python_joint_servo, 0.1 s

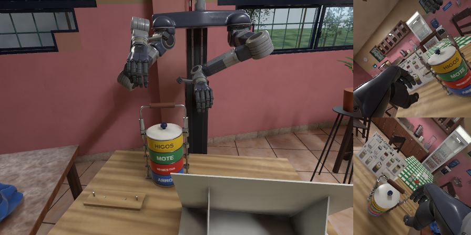R joints 51 55 -42 110 40 -103 18, 500 -288 385, 6 -2 -100, 100 1 6, 44, tips 15 17 124, 21 76 125, 4 76 126, -13 77 121, -28 79 109. L joints -6 81 -120 103 13 -97 122, 449 -68 242, 49 -2 -87, -87 7 -49, 20, tips 15 -30 124, 21 -65 125, 5 -64 126, -12 -65 121, -28 -67 109. Torso joints 693. Base. Camera 1220 -198 529, -92 3 -38, 5 100 -4
right.servo_j([0.889, 0.964, -0.737, 1.928, 0.699, -1.801, 0.306])
right.gripper.move(0.044)
right.move_thumb(0.015, 0.017, 0.124)
right.move_index(0.021, 0.076, 0.125)
right.move_middle(0.004, 0.076, 0.126)
right.move_ring(-0.013, 0.077, 0.121)
right.move_little(-0.028, 0.079, 0.109)
left.servo_j([-0.097, 1.412, -2.095, 1.793, 0.231, -1.691, 2.132])
left.gripper.move(0.020)
left.move_thumb(0.015, -0.030, 0.124)
left.move_index(0.021, -0.065, 0.125)
left.move_middle(0.005, -0.064, 0.126)
left.move_ring(-0.012, -0.065, 0.121)
left.move_little(-0.028, -0.067, 0.109)
torso.move(0.693)
base.move(0.000, 0.000, 0.000)

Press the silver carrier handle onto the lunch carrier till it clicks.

finish()
